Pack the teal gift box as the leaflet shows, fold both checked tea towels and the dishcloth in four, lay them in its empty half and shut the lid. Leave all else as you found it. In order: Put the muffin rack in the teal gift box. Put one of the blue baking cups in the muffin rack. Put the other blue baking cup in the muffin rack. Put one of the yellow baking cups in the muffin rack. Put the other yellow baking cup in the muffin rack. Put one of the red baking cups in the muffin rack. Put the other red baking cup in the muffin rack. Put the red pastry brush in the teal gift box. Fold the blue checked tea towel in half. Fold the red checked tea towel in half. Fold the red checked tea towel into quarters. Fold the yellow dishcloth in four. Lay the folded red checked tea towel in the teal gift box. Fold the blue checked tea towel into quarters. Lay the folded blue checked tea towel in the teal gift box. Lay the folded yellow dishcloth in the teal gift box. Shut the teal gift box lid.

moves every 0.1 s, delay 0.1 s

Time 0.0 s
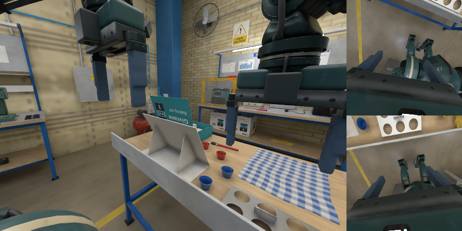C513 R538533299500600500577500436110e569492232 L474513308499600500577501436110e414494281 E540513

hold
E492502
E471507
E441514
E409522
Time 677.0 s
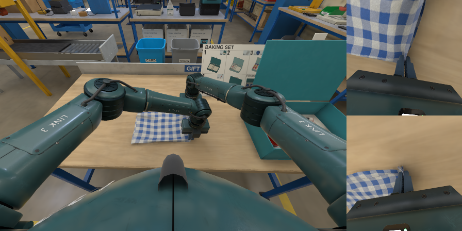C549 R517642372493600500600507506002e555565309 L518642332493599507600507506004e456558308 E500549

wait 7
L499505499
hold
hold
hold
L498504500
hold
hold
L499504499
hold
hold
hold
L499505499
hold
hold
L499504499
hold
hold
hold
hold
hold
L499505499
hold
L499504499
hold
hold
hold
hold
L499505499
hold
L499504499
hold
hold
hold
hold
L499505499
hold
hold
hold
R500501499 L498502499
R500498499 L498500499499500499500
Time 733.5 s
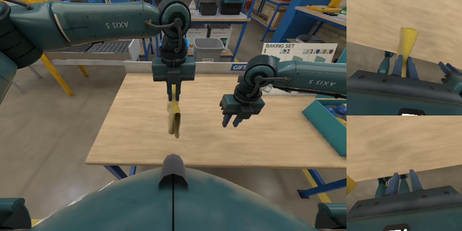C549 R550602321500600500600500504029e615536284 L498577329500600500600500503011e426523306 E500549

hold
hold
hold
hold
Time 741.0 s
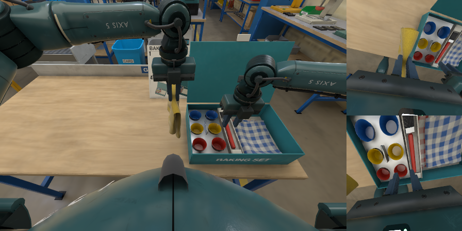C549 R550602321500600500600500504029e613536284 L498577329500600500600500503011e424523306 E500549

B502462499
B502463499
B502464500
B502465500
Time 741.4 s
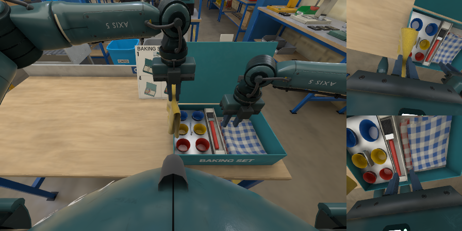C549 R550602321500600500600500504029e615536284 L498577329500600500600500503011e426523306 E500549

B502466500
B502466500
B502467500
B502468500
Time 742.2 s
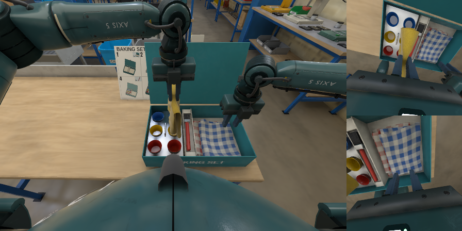C549 R550602321500600500600500504029e615536284 L498577329500600500600500503011e426523306 E500549

B502473500
B502475500
B501476500
B501477499
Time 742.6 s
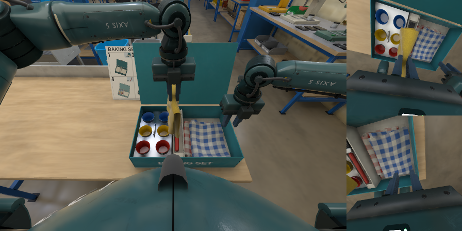C549 R550602321500600500600500504029e615536284 L498577329500600500600500503011e426523306 E500549

B501478499
B501480500
B501481500
B501482500
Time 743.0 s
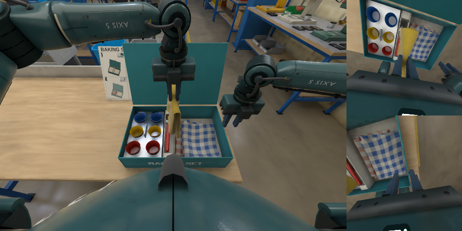C549 R550602321500600500600500504029e614536284 L498577329500600500600500503011e425523306 E500549

B501483500
B501485500
B501486500
B501488500
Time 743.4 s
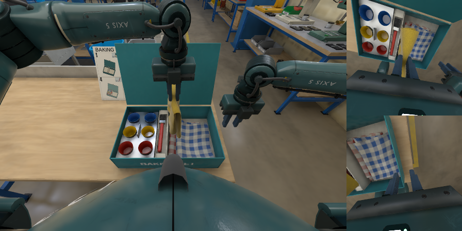C549 R550602321500600500600500504029e615536284 L498577329500600500600500503011e426523306 E500549

B500489500
B500491500
B501492500
B501493500
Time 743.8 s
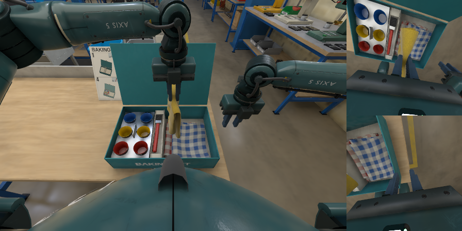C549 R550602321500600500600500504029e615536284 L498577329500600500600500503011e426523306 E500549

B500495500
B500497500
B500498500
hold
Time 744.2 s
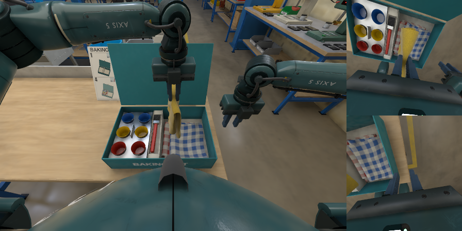C549 R550602321500600500600500504029e615536285 L498577329500600500600500503011e426523306 E500549

hold
hold
hold
hold
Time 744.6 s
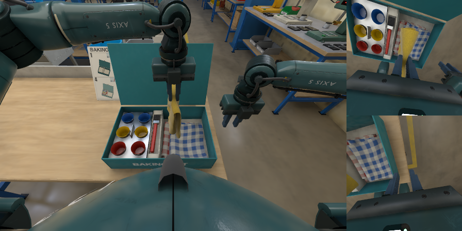C549 R550602321500600500600500504029e615536284 L498577329500600500600500503011e426523306 E500549

R505498500500500502500 L500504499500500502500
R511496500500501504500 L499509499500500505500
R516493500499501506500 L500513498499501507500
R519492500499501507500 L500516498499501508500
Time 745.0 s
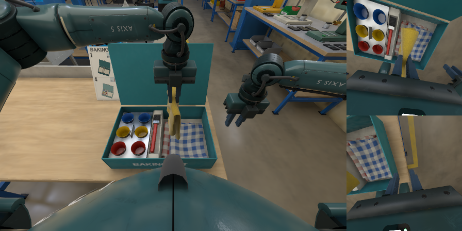C549 R553600321496600500600504503029e618536282 L498579329495600500600505503011e428523307 E500549

R519491501500501507500 L499518498499501509500
R519491501499501507500 L499517498500500509500
R517490501499501508500 L499517499500500509500
R516490502499500508500 L500517499499500508500
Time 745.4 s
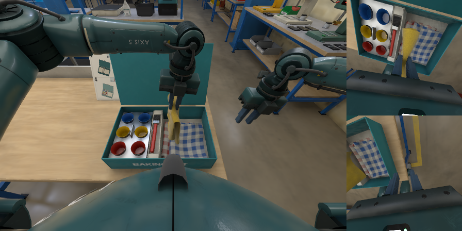C549 R562596321485599499599515502029e624537272 L497587328482598498598518502011e434525308 E500549

R515489503499500509500 L500517498499501508500
R514489504499500509500 L500516499500501508500
R514489506500500509500 L500516499500500508500
R512489507500500509500 L500516499499500507500
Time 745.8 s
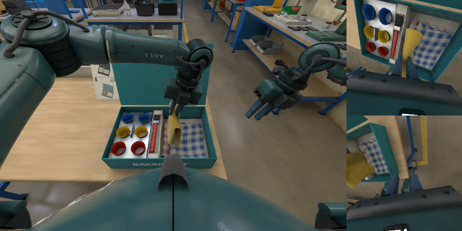C549 R568592323472596497596528501029e628538264 L497594328470595498595530501011e441528309 E500549

R509491506499500507500 L500512499499500505500
R506494504499500504500 L500508499500500504500
R503497502500500502500
L500501500
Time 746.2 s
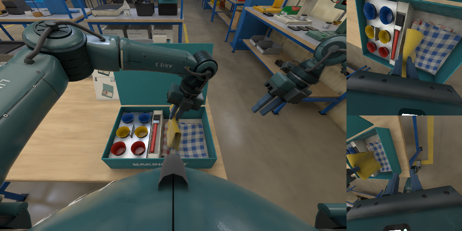C549 R572588325463593497593537501029e629539262 L497599327463593497593537501011e447531309 E500549

hold
hold
hold
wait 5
L495500500
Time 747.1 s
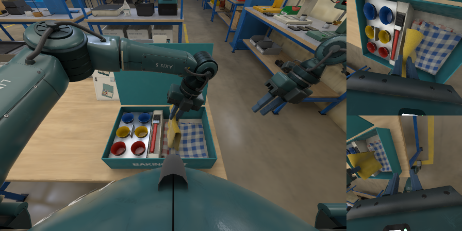C549 R572588325463593497593537501029e629539261 L497599327463593497593537501011e447531309 E500549

L491500500
L488500500
L489500500
L493501500
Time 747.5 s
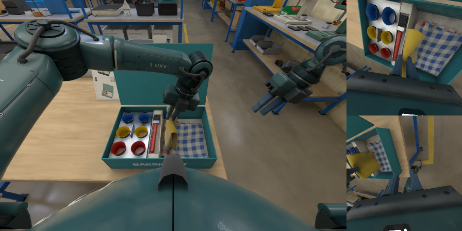C549 R572588325463593497593538501029e629539261 L493599327463593497593537501011e444530310 E500549

L498503500
L503505500
L507506500
L512506500500500501500
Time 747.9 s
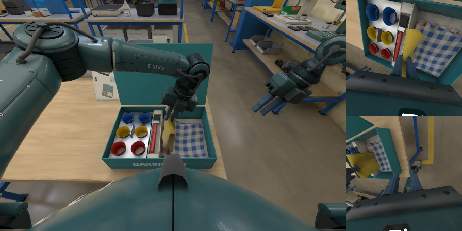C549 R572588325463593497593537501029e629539261 L493600327463593497593537501011e443531310 E500549

L516505500500500502500
L521503500
L524503500500500501500
L524504500
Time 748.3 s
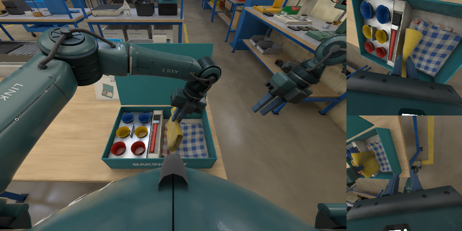C549 R572588325463593497593537501029e629539261 L502602327460592496592540501011e454534309 E500549

L522505500
L520506500500500499500
L518508500500500498500
L517511500500500497500
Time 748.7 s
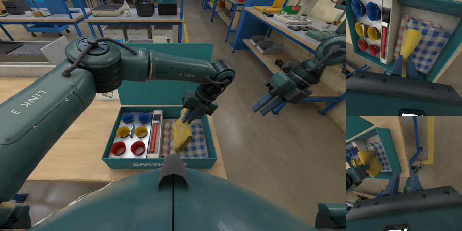C549 R572588325463593497593537501029e629539261 L510605327461592496592539501011e461536308 E500549

L517512500500500497500
L516513500501500497500
L514513500501500497500
L512514500501500495500
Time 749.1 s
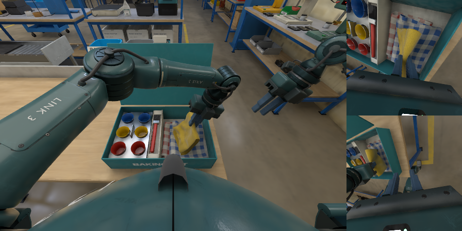C549 R572588325463593497593537501029e629539261 L517610328465594497594535501011e467540306 E500549

L511515500501500493500
L509516500500500492500
L509516500500500492500
L508516501501500492500
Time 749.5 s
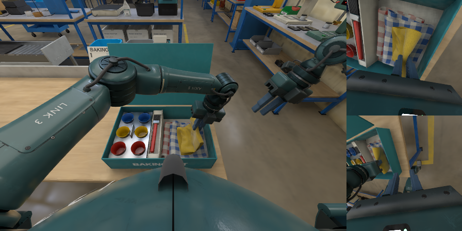C549 R572588325463593497593537501029e629539261 L522618328476597497597524501011e467545306 E500549

L507516500501500492500
L506516500501500492500
L505515500501500491500
L505513500501500491500
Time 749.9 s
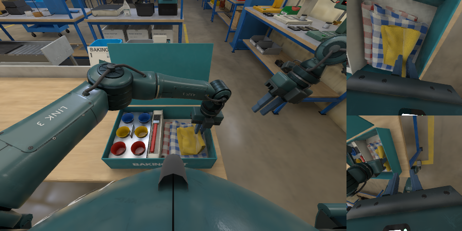C549 R572588325463593497593538501029e629539261 L525625327488599499599512502011e463549307 E500549

L504512501501500491500
L504512500501500491500
L503510500501500492500
L502507500500500494500
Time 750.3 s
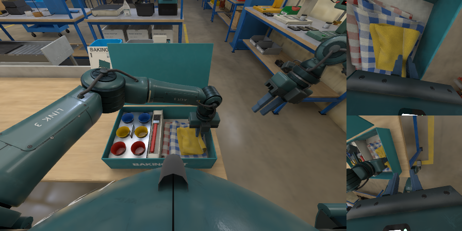C549 R572588325463593497593538501029e629539261 L527630328501600501600499502011e457552308 E500549

L501505500500500496500
L500503500500500497500
L500501500500500499500
hold
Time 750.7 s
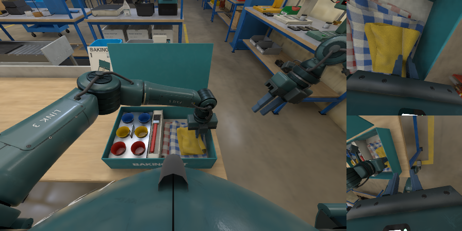C549 R572588325463593497593537501029e629539261 L527631328505600500600495502011e455554308 E500549

hold
hold
L499502500500500501500
L499503500500500503500
L498504500500500504500
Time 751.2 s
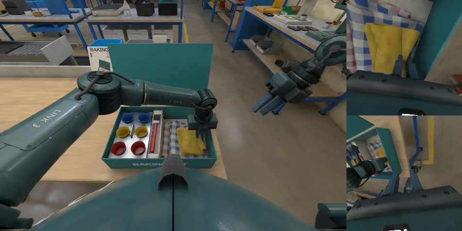C549 R572588325463593497593537501029e629539261 L527632328504600500600496502011e456554308 E500549

L497504500500500504500
L496503500500501504500
L494502500500500503500
L493501500499500503500
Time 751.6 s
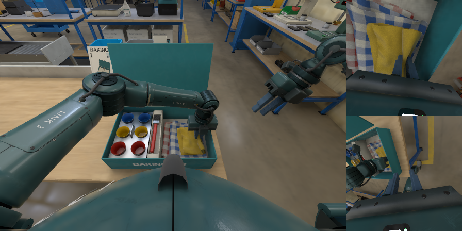C549 R572588325463593497593537501029e629539261 L526633328499600500600501501011e458554308 E500549

L492501500499500503500
L492501500500500503500
L492500500500500503500
L492500500
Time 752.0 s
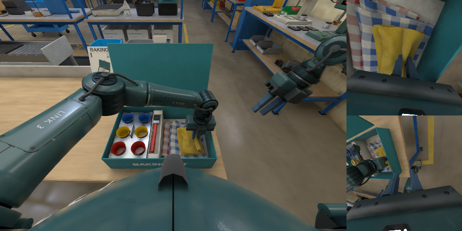C549 R572588325463593497593538501029e629539261 L522634327494600500600506501011e457554308 E500549

L493500500500500502500
L494500500
L496500500500500501500
L497500500
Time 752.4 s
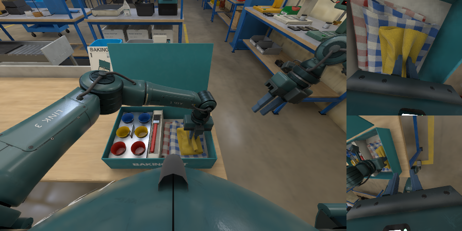C549 R572588325463593497593538501029e629539261 L520633327492600499600508501011e456553308 E500549

L499500500
hold
hold
hold
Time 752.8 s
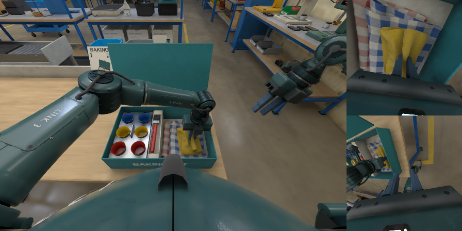C549 R572588325463593497593537501029e629539261 L519633327491600499600509502011e456553308 E500549

hold
L502496500
L503492500
L503488500500500501500
L503486500
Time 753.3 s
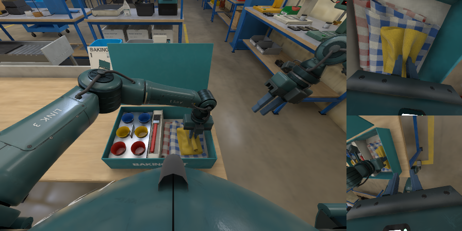C549 R572588325463593497593537501029e629539261 L520631327491600499600509502011e456551308 E500549

L502484500499500501500
L501483500
L499483500500501502500e504486501
L497482500500500504500e503485500
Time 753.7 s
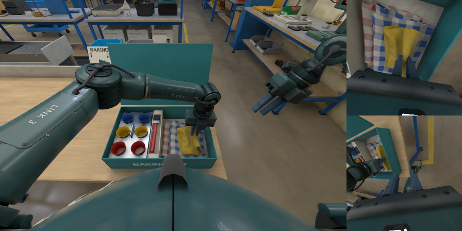C549 R572588325463593497593537501029e629539261 L520624328490599499599510502011e457547309 E500549

L495481499499500505500
L492480499499500504500
L490480500500500504500
L489482500500500505500
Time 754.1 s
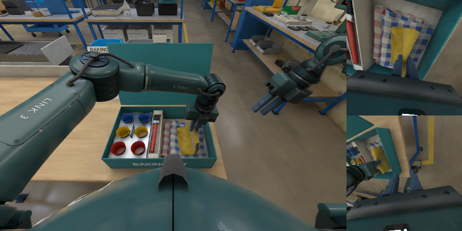C549 R572588325463593497593538501029e629539261 L518617327484599498599516501011e457542309 E500549

L489483500499500505500
L488484500499500505500
L487484501500500504500
L486485500500501504500
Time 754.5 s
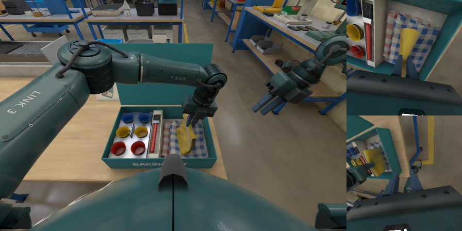C549 R572588325463593497593538501029e629539261 L513609327477597498597523501011e455537309 E500549

L485486500499501505500
L484488500499500505500
L484489500499500504500
L484491500500500503500
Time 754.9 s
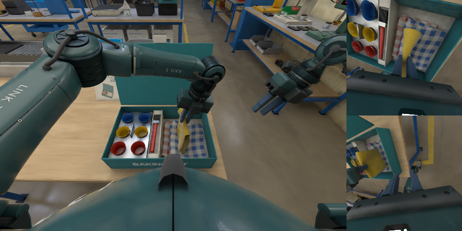C549 R572588325463593497593538501029e629539261 L507603327471596497596529501011e452533309 E500549

L483492500500500503500
L483493500500500503500
L483494500499500503500
L483495500499500503500
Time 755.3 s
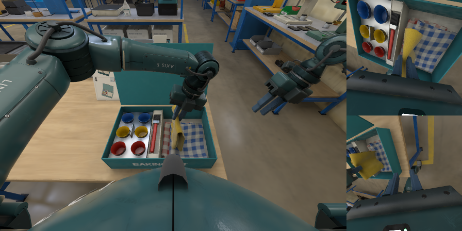C549 R572588325463593497593538501029e629539261 L499599327466594497594534501011e447530309 E500549

L486497500500500503500
L490498500500500502500
L495499500
hold
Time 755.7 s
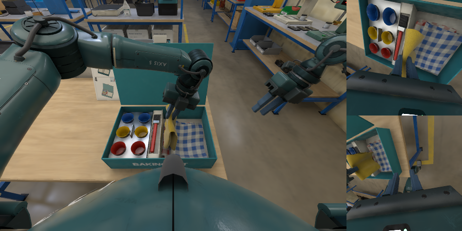C549 R572588325463593497593538501029e629539261 L493598327463593496593537500011e443529309 E500549

hold
hold
hold
hold
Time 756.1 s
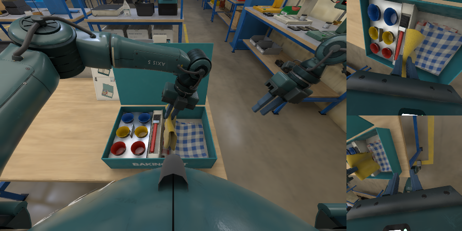C549 R572588325463593497593537501029e629539261 L493598327463593496593537500011e443529309 E500549

hold
hold
hold
L497501501
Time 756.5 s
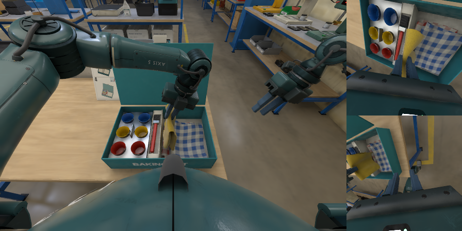C549 R572588325463593497593537501029e629539261 L493598327463593496593537500011e443529309 E500549

L495503503
L495505503
L496506503
L499507502
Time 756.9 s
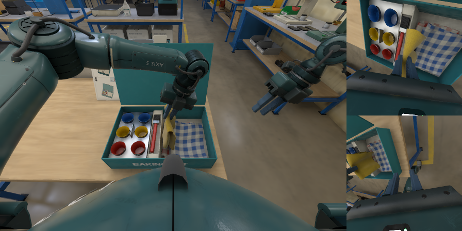C549 R572588325463593497593537501029e629539261 L491599328463593496593537500011e442530309 E500549

L502507501
L506507500
L510506500500500501500
L514505500
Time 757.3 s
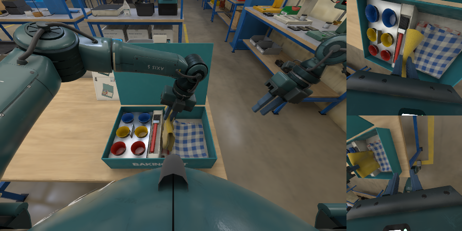C549 R572588325463593497593537501029e629539261 L492602328463593496593537500011e443531310 E500549

L518504499500500501500
L522504499500500501500
L523504500500500501500
L521504500
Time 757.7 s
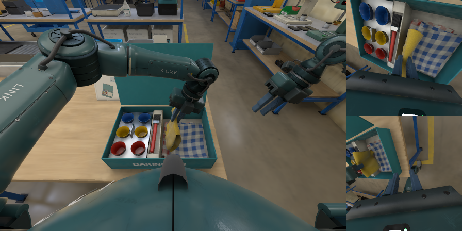C549 R572588325463593497593537501029e629539261 L501604328461592496592539501011e455535309 E500549

L519505500
L517508500501500498500
L515510500501500497500
L514512500501500496500
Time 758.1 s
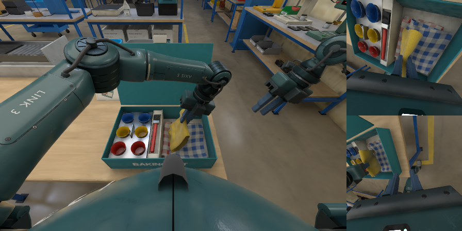C549 R572588325463593497593537501029e629539261 L508606329461592496592539501011e460537308 E500549

L513514500500500496500
L512514500500500496500
L510514501501500496500
L508515500501500495500
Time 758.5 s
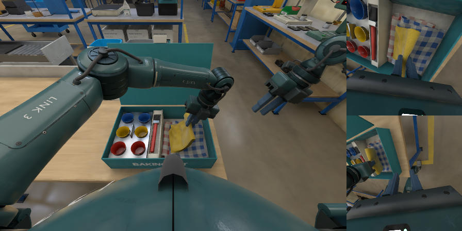C549 R572588325463593497593537501029e629539261 L515613329467594497594533501011e464542307 E500549

L507515500500500494500
L506515500500500494500
L506515500501500494500
L505516500501500494500
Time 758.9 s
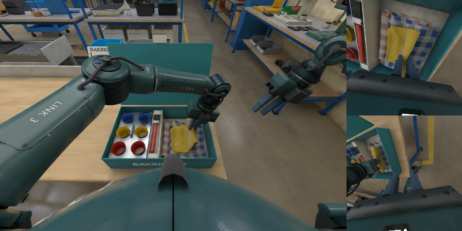C549 R572588325463593497593537501029e629539261 L517619329474597497597526501011e463545307 E500549

L504516500501500493500
L503515500501500493500
L503514500500500493500
L503513501500500493500
